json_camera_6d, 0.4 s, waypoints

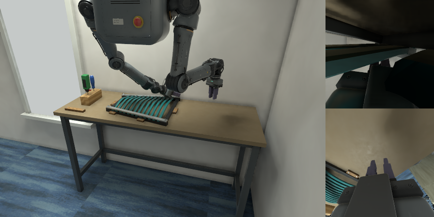R 324 -78 1321, 0 90 43, 59 35 -73, 23. L 122 -112 1623, 85 21 48, -37 -40 84, 10. Base. Camera 641, 0 -91 -42
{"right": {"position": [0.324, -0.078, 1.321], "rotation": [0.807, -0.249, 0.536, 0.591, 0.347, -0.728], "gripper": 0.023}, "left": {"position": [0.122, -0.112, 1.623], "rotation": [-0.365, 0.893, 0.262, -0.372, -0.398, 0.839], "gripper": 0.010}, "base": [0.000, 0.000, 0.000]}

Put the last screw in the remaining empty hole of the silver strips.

{"right": {"position": [0.323, -0.078, 1.321], "rotation": [0.806, -0.251, 0.536, 0.592, 0.347, -0.728], "gripper": 0.023}, "left": {"position": [0.122, -0.112, 1.623], "rotation": [-0.364, 0.893, 0.263, -0.371, -0.399, 0.839], "gripper": 0.021}, "base": [0.000, 0.000, 0.000]}
